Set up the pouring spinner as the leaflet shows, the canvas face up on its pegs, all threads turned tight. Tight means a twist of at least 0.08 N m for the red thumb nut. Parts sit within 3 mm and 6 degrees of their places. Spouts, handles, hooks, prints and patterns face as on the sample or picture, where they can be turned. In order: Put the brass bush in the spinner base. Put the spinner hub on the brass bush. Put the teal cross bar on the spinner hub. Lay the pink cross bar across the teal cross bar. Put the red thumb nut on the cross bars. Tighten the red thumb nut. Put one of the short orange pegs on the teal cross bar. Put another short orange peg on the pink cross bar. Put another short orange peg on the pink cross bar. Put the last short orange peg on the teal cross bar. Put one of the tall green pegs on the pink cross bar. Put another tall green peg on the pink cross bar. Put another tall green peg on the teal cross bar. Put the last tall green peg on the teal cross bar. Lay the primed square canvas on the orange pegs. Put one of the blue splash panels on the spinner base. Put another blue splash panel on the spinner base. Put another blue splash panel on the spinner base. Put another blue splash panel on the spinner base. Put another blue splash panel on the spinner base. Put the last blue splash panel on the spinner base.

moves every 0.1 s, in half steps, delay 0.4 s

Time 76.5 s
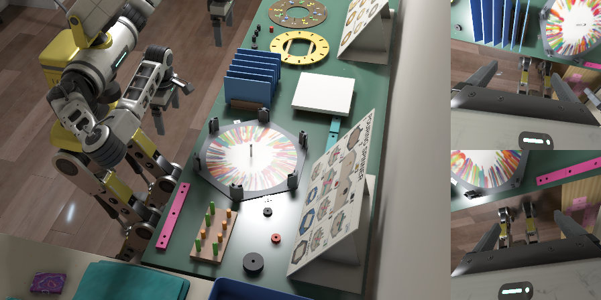C544 R444752542500600500471500404110e414715479 L486729614500600500471500404110e459686680

hold
B501500496
B505500486
B509500472
B514499457
R500500497 L501500496 B518499445
B521499436
B523499430
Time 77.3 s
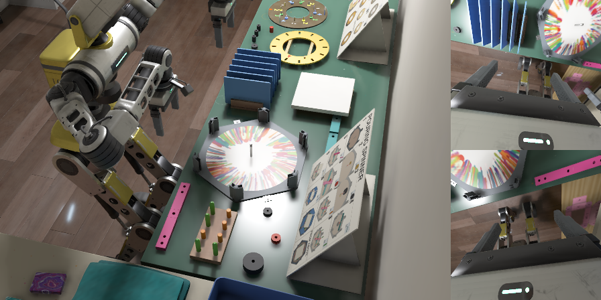C544 R443752540500600500469500405110e413715478 L488729611500600500469500405110e461686678

B524498426
B524498425
B524498427
B522499433
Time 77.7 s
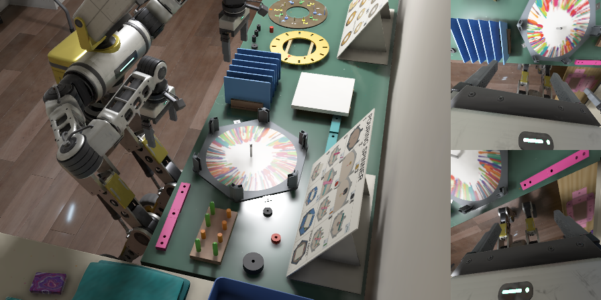C544 R440752527500600500453500412110e401715472 L496729590500600500453500412110e479686662

B519499441
B516499451
B512500463
B507500477
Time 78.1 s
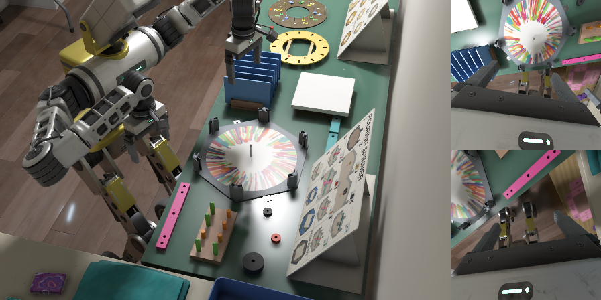C544 R433752511500600500435500424110e382715466 L501729560500600500435500424110e500686635

L502500504 B503500492
R500500503 B504500509
L500500503 B510500526
B518501541
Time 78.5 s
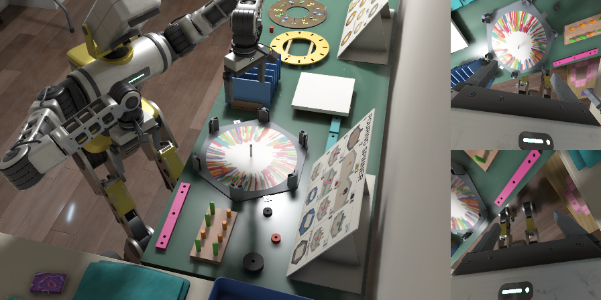C544 R427752502500600500426500433110e369716465 L501729542500600500425500433110e511686614

R504500498 L503502500 B524501554
R503500500 B528501564
R502500501 L502500501 B530502569
L502500501 B530502570
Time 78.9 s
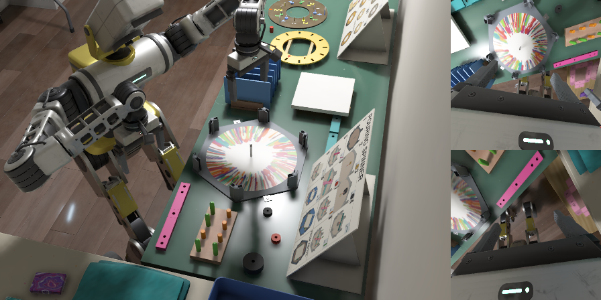C544 R432752502500600500428500430110e373715462 L504729545500600500428500430110e512686614

B528502567
B525501560
B521501548
B515501534
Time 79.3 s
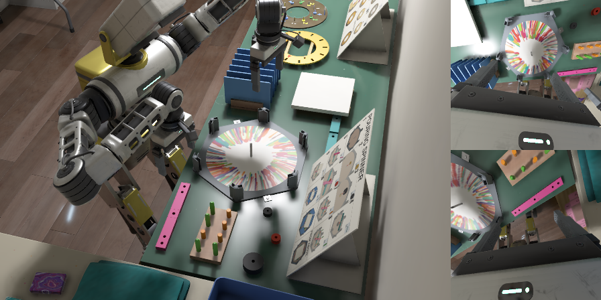C544 R456752501500600500443500418110e403715451 L519729557500600500443500418110e513686626

L498500499 B507501518
hold
L497498498
R498500499
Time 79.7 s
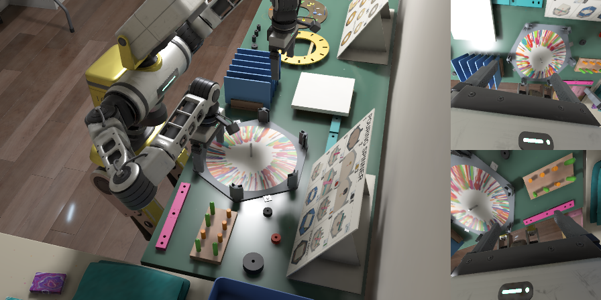C544 R476752504500600500457500410110e435715446 L529729569500600500457500410110e511686638

hold
hold
hold
L506496499
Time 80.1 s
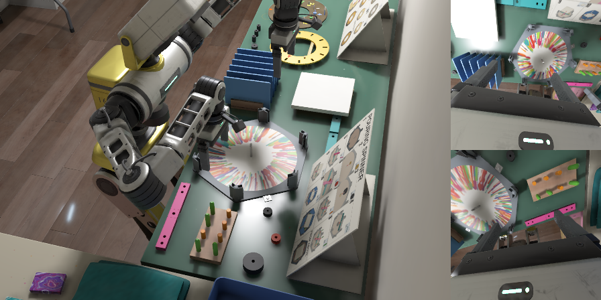C544 R478752505500600500459500409110e440715446 L530729571500600500459500409110e511686640

L514494501
L535514504500502500500
L555538504500504500500
L569562505500504500500
L575576504500504500500
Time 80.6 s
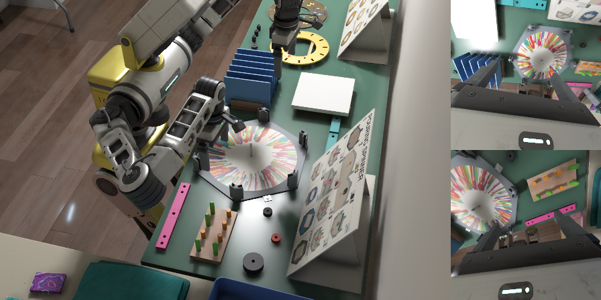C544 R478752505500600500459500409110e440715446 L531728571500600500459500409110e511686639

L576582506500504500500e526534489
L576584506500506500460e524534485
L575584504500506497460e525536481
L575586504500504497460e526540479
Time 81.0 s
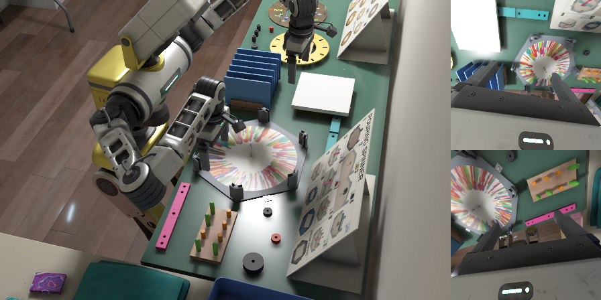C544 R478752505500600500459500409110e440715446 L542737572500600500457500410110e515690638

L572586505498504499475e527542475
L572586505500504500500e524542468
L570588503500504500500
L570588503500504497500
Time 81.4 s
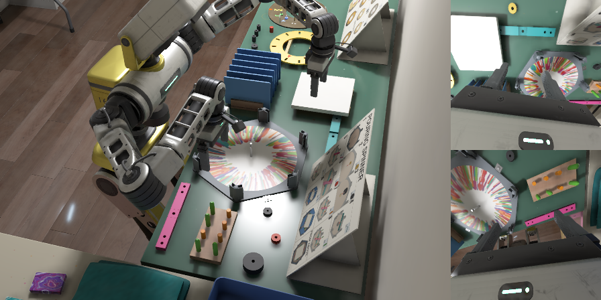C544 R478752505500600500459500409110e440716446 L559756573500600500453500412055e520698635

L568590504500504497500
L563588503498504499500
L554578501
L544566501501502498500
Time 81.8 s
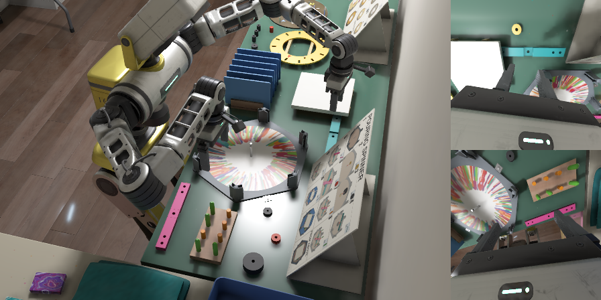C544 R478752505500600500459500409110e440716446 L574774574499600500450500413045e526708628

L528546499
L516532499
L507518500498500499500
L503508500
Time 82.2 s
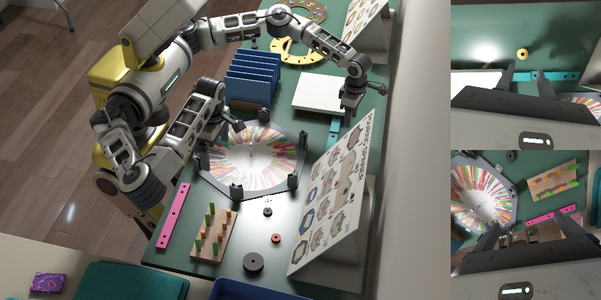C544 R478752505500600500459500409110e440715446 L586792575499600500448500414045e530721619

hold
hold
hold
hold
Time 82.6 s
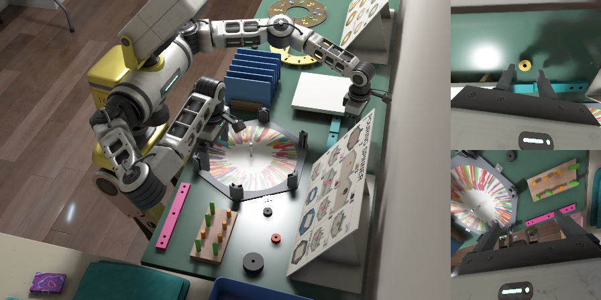C544 R478752505500600500459500409110e440715446 L590798575500600500448500415045e531727614

L502510501
L503522502
L502528501
Re500500500 L502524501e500508487
L500516500e499504492
L501504498500502500500
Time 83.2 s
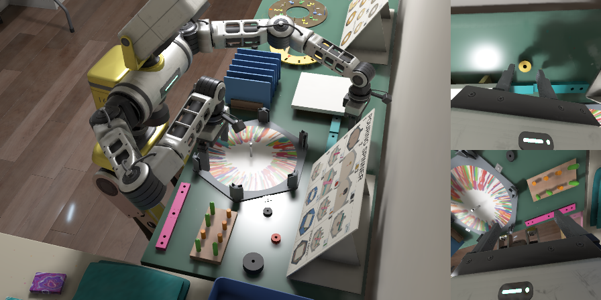C544 R478752505500600500459500409110e440716446 L590800575500600500448500415045e531728614

hold
hold
hold
L500500500500500500460
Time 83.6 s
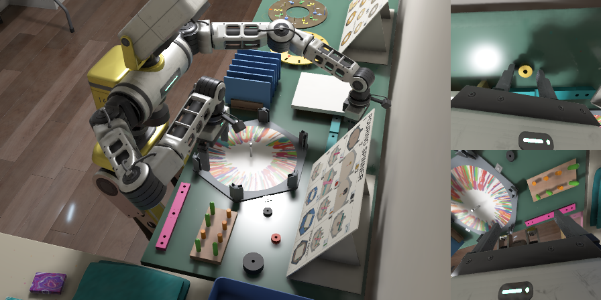C544 R478752505500600500459500409110e440716446 L590804575500600500448500415045e531730612

L500500500500500500460
L500500500500500500461
hold
L499492502
L497480500
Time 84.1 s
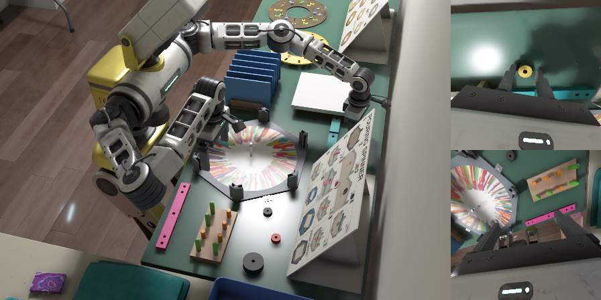C544 R478752505500600500459500409110e440716446 L590804575500600500447500415027e531730612

L487462497
L467444490
L444436485
L425440480e490440550
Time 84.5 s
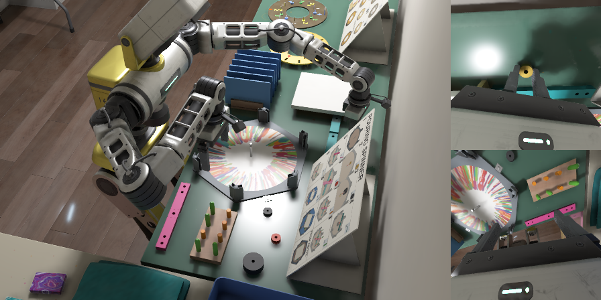C544 R478752505500600500459500409110e440716446 L590803576500600500447500415026e531730612

L411450478e487444543
L404460474e485450536
L399468473e487464530
L398472472e487468523
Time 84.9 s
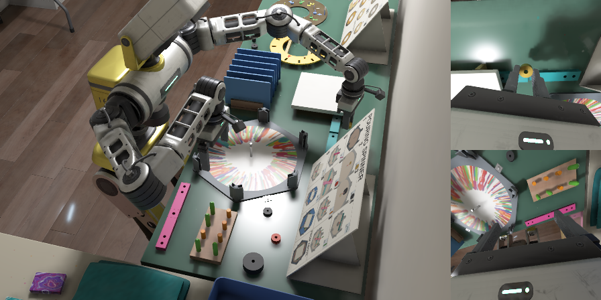C544 R478752505500600500459500409110e440716446 L581791573501600500447500415026e530721619

L398476472e489472514
L396482471e491474506
L396486471e491476498
L396488471e493476490
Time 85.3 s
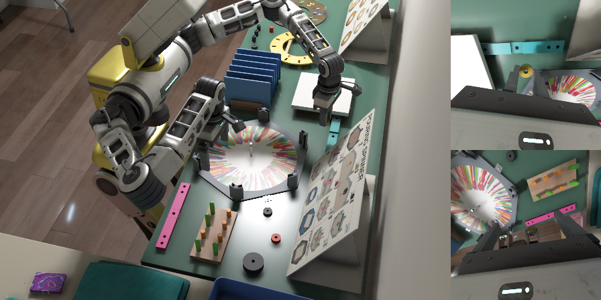C544 R478752505500600500459500409110e440715446 L561783568501600500447500415026e527711628

L395490473e495478484
L396494471e497478475
L398498472e497478465
L398502472e497480458
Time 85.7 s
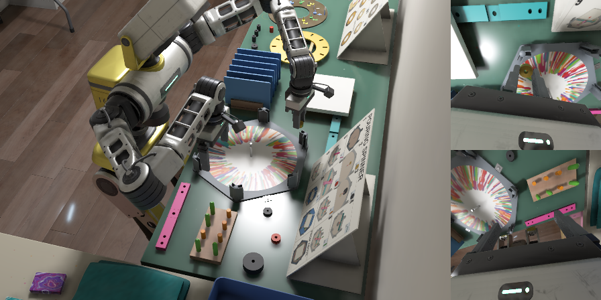C544 R478752505500600500459500409110e440716446 L539779562500600500447500415026e525705630

L407508477e497484455
L426516481
L453520486
L478524493
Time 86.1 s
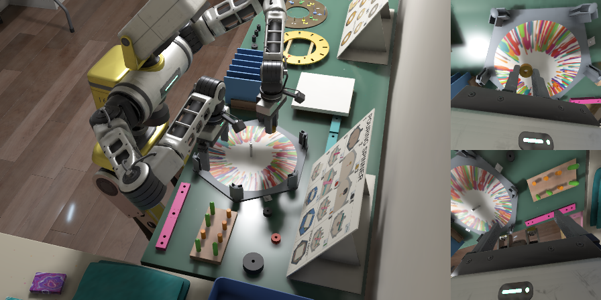C544 R478752505500600500459500409110e440715446 L517778556500600500447500415026e524700624

L494522498
L500514500
L503506500
hold
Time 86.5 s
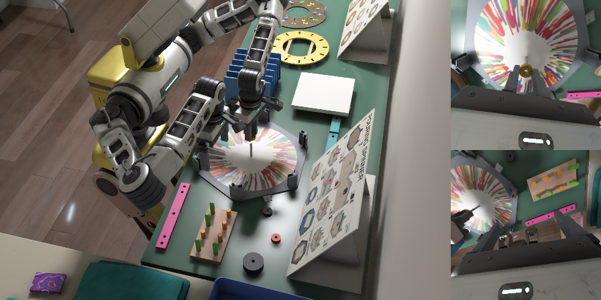C544 R478752505500600500459500409110e440716446 L503782552500600500447500415026e523698615

hold
hold
hold
hold
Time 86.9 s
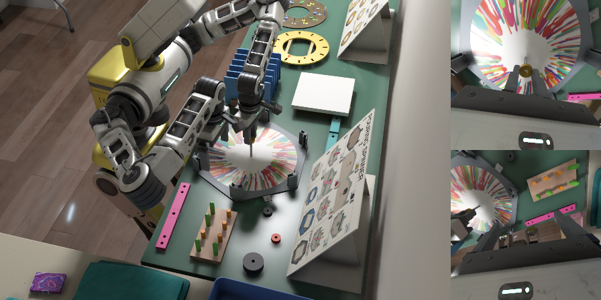C544 R478752505500600500459500409110e440715446 L503785552500600500447500415026e524699614

L499508502500498500500
L498516503
L498524503
L499526502
L500524500
L500520500
L500512500
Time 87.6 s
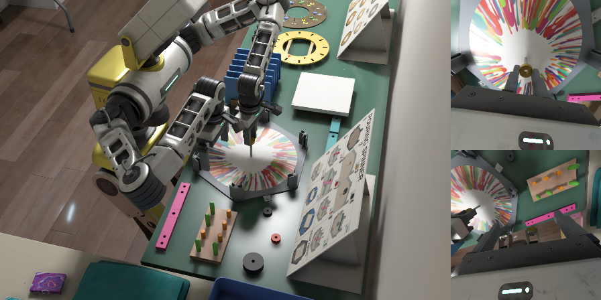C544 R478752505500600500459500409110e440716446 L503786552500600500448500415026e524700614

hold
hold
hold
L499510502
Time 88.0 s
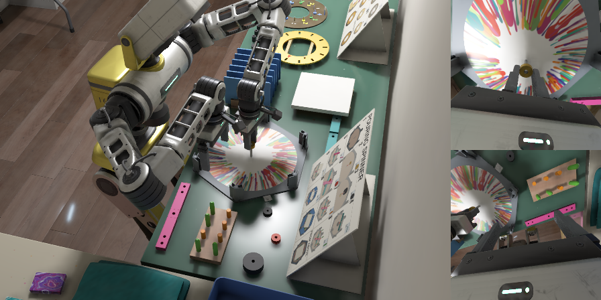C544 R478752505500600500459500409110e440716446 L503791552500600500448500415026e526703612

L499522502
L499536502e503514482
L499544502
L499540502
L499526502
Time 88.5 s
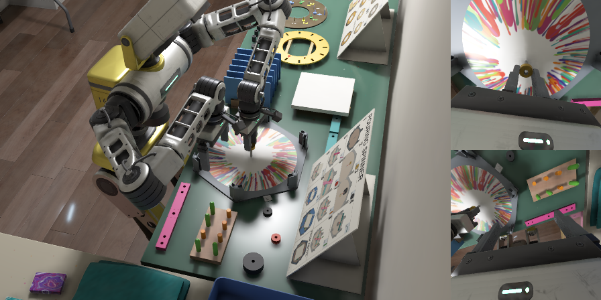C544 R478752505500600500459500409110e440716446 L503792552500600500448500415026e526703612

L499512502
hold
hold
hold
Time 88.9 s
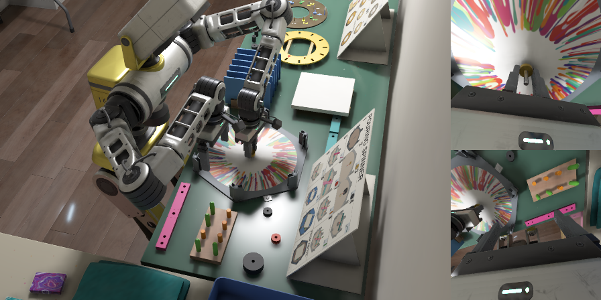C544 R478752505500600500459500409110e440715446 L503800552500600500448500415026e527707609

R501492496 L499500502500500500513
R505488486500502500500e487486497 L499498502
R514500465500508500500e472488491 L500486500
R524520443500512500500e465504486 L501470498
R529540426500516500500 L500446500
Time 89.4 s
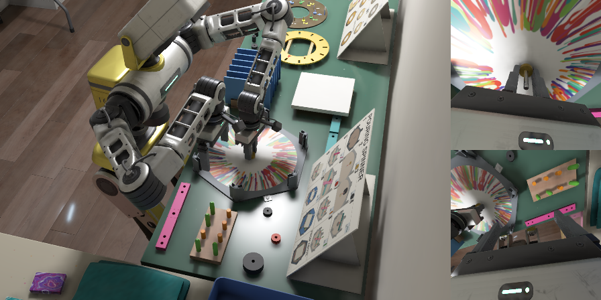C544 R478752505500600500459500409110e440715446 L503802552500600500448500415026e527708608

R531552420500516500464 L501426506
R532558419500516500500 L507418528501498498500
R534562420498516499500 L514422554501494498500e478460581
R532564421498516499500 L520432576502492501500e474472606
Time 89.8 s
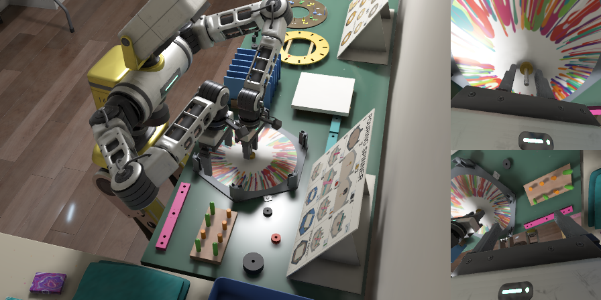C544 R481752498500600500454500411110e435714445 L503799552500600500448500415039e527706609

R531566423500516500500 L523442588500490503500e469488620
R530568425500516500500 L526450595500490500500
R531568426498516499500 L527456599501490498500
R530570427498516499500 L528460602503490500500
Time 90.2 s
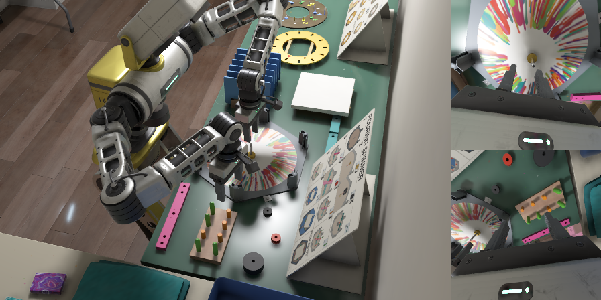C544 R488764481500600500444500417074e429722441 L505783558501600500450500414039e523698621

R528570433498514499500 L528464602502488501500
R523562444498512499500 L527468603502488501500
R518550461498508499500 L528470605503490500500
R513536477500504500500 L528474605503490500500
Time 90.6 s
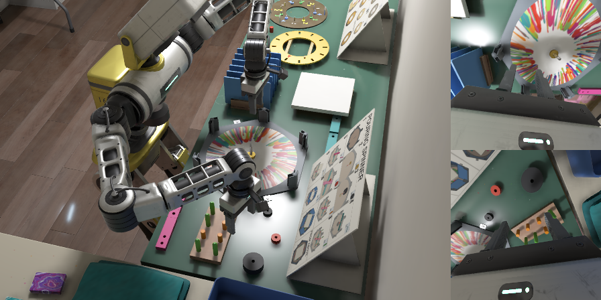C544 R495779464500600501435500424074e427728440 L510771578501600499456500410039e515698648

R507526488500502500500 L528478605502488501500
R502514494 L528486602502488501500
R500508500 L525492592503490500500
L517504563
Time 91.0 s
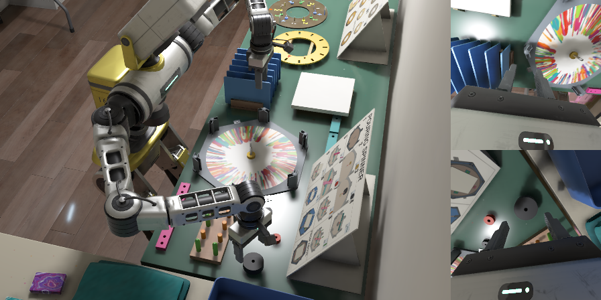C544 R499792452500600500428500430074e428733441 L515764599500600499463500407039e502712671

L510512536503496500500
L506512515
hold
hold
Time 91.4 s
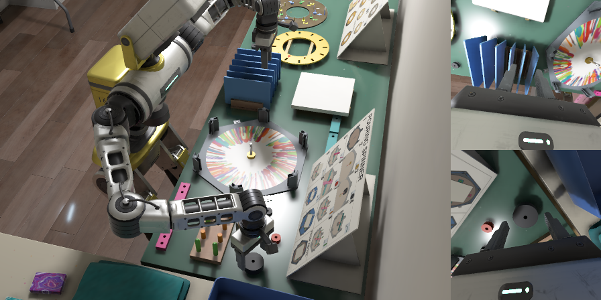C544 R500796451500600500428500431074e429734441 L520760620500600499470499405039e489730681

hold
R501514498500502500500
R501528498
R500538500
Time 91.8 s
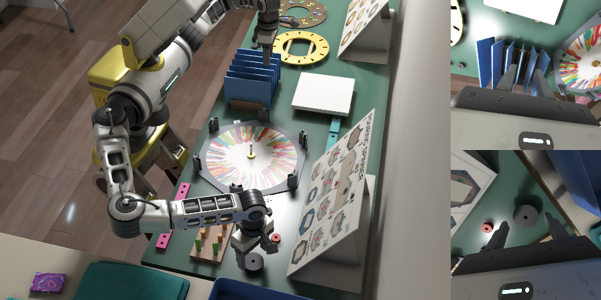C544 R500796451500600500428500431074e429734441 L522762625500600500471500404039e487733682

R500534500
R500520500
hold
hold
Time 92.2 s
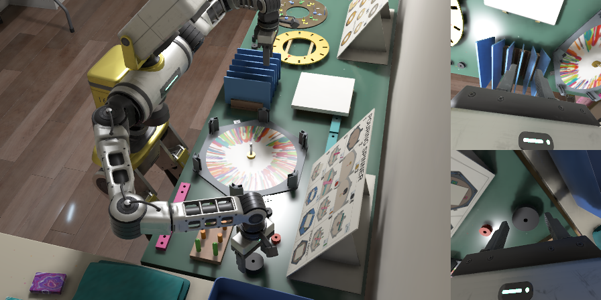C544 R501800451500600500427500432074e429735441 L522762625500600500471500404039e487733682

R500500500500500500460
R500500500500500500460
R500500500500500500460
R500500500500500500490
R500498500500500500490
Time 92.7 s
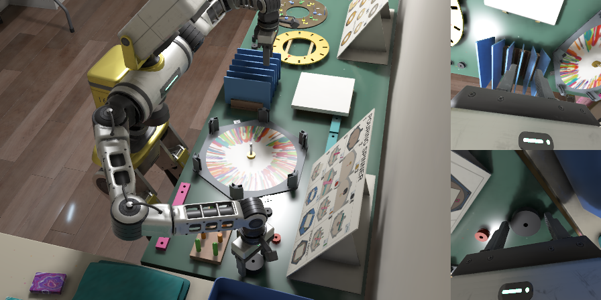C544 R501803451500600500427500432074e430737442 L522762625500600500471500404039e487733682

R500486503500500500490
R500470510
R501448531
R502434557
R504436584e518472503
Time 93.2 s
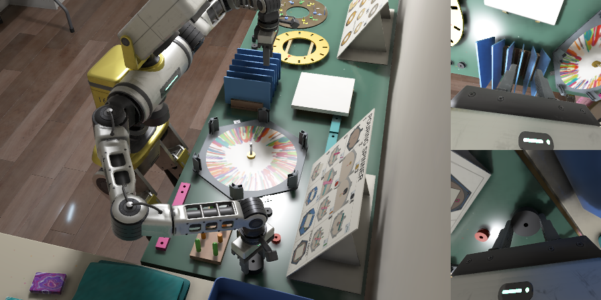C544 R501803451500600500427500432052e430737442 L522762625500600500471500404039e487733682

R505446599e530474507
R504458606
R503466611
R502470612
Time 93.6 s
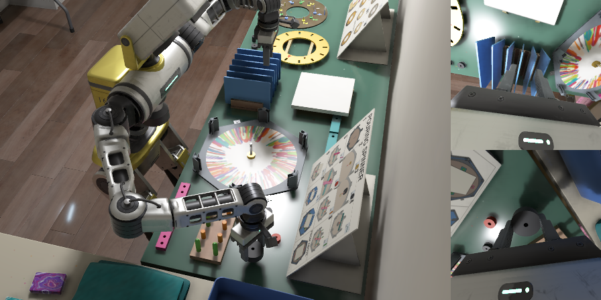C544 R501793457500600500427500432052e430734441 L522762625500600500472500404039e487733682

R504476614
R504480614
R504484614
R504486616501500498500e568486547
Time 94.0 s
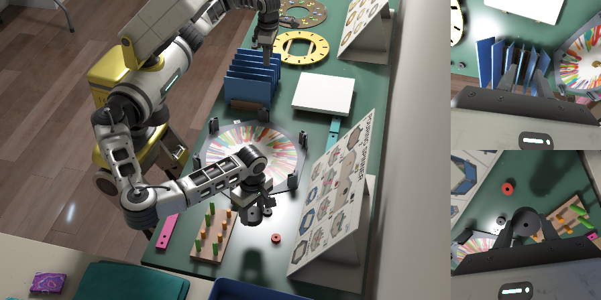C544 R501784479500600499427499432052e439729444 L522762625500600500472500404039e487733682

R504488616
R505492615
R505494615
R504498616
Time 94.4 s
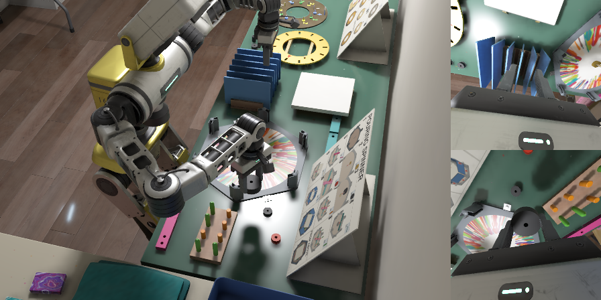C544 R502779504500600500427499432052e452728452 L522762625500600500472500404039e487733682

R504502614
R503510598
R502516580
R502522547
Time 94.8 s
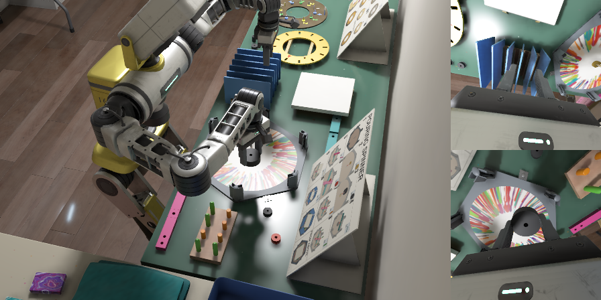C544 R503778528500600500427500432052e467726465 L522762625500600500472500404039e487733682

R501526518
R500520503 L500500500
R500512500
hold
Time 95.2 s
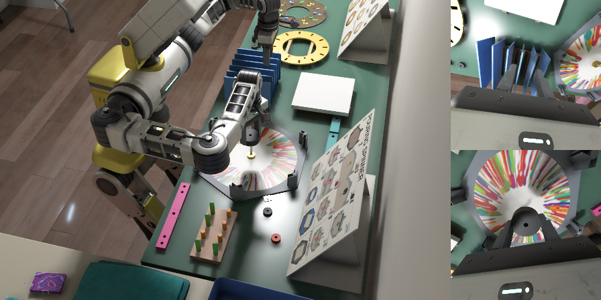C544 R503779549500600500427500432052e478726482 L522762625500600500471500404039e487733682

hold
hold
hold
hold
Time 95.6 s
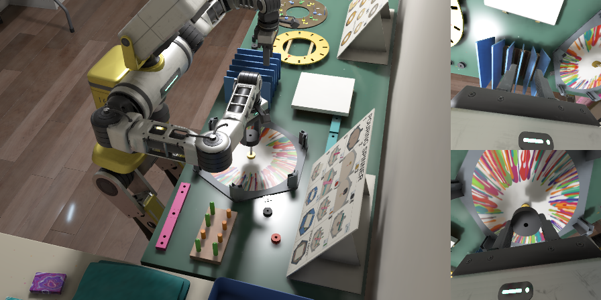C544 R503784552500600500427500432052e479728484 L522762625500600500471500404039e487733682

R500508500
R503516500500498500500
R502524501
R502526501
R500524500
R500520500
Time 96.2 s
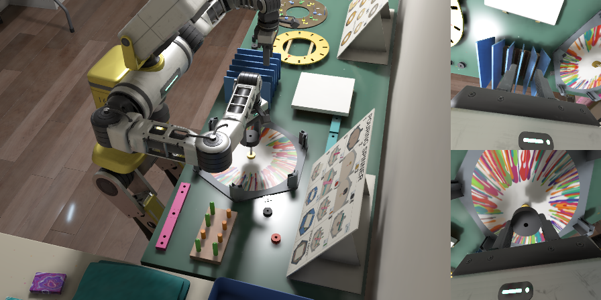C544 R503784552500600500427500432052e479729484 L522762625500600500472500404039e487733682

hold
hold
hold
R500506500
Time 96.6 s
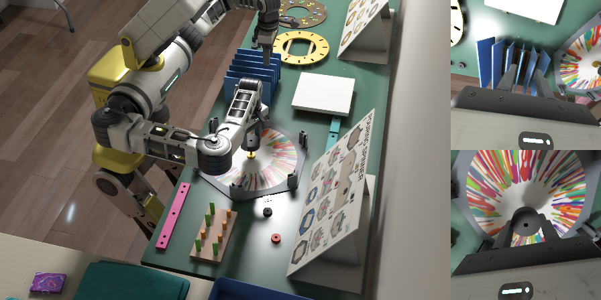C544 R504789552500600500428500431052e479731484 L522762625500600500472500404039e487733682

R503504500
R502502501
R500502503500498500500
R499502502500500500500
R499502502502502501500
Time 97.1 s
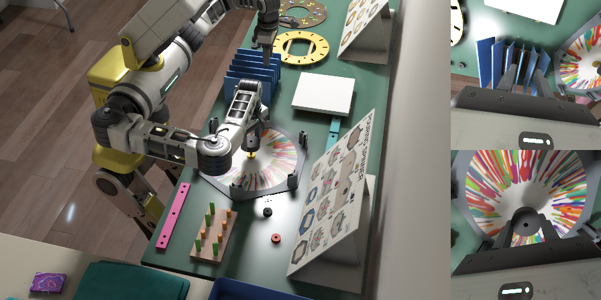C544 R504790552500600500428500431052e479732484 L522762625500600500471500404039e487733682

hold
R498500499500502500500
R500500497500500500500
R500500497500498500500
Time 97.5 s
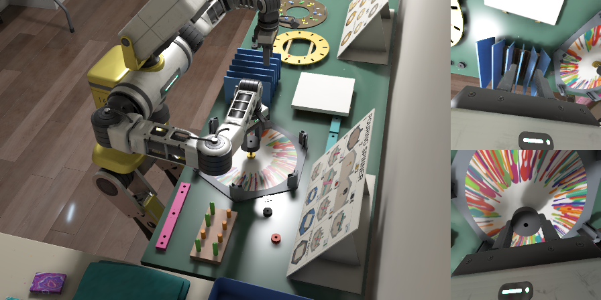C544 R504790552500600500428500431052e479732484 L522762625500600500472500404039e487733682

R501498498
R503500500
R503502500
R500506500
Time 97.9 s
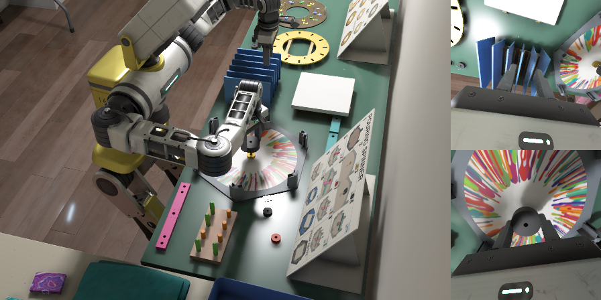C544 R504790552500600501428500431052e479732484 L522762625500600500472500404039e487733682

hold
hold
hold
R500508500
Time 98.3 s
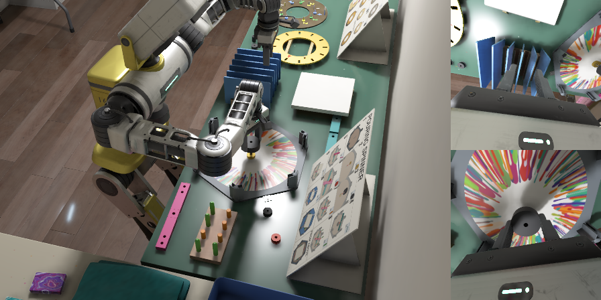C544 R504790552500600501428500431052e479732484 L522762625500600500471500404039e487733682

R500516500
R500528500
R500534500
R500530500
R500518500
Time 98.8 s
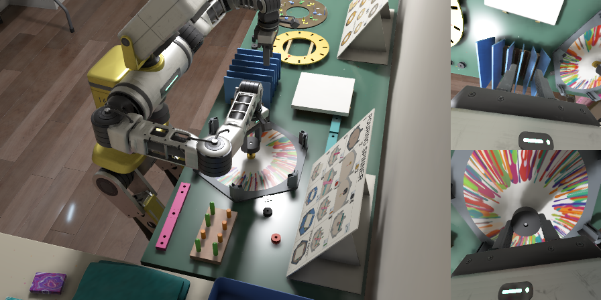C544 R504792552500600500428500431052e479733484 L522762625500600500471500404039e487733682

R500508500
hold
hold
hold
